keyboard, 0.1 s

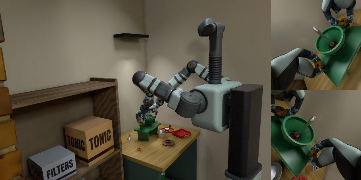R 117 498 1482, 1 100 -1, -86 1 51, 20, tips 12 23 104, 21 55 106, 5 57 105, -8 35 48. L 20 497 1354, -1 100 -1, 62 0 -78, 19, tips 14 -23 104, 20 -53 105, 5 -56 105, -8 -34 48. Base. Camera 639, -1 18 98, 100 5 0

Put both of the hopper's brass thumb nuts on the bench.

R> w1 q9 x15 thumb 1 2 -1 middle 0 -1 0 L> q9 x15 ring 0 -1 -1
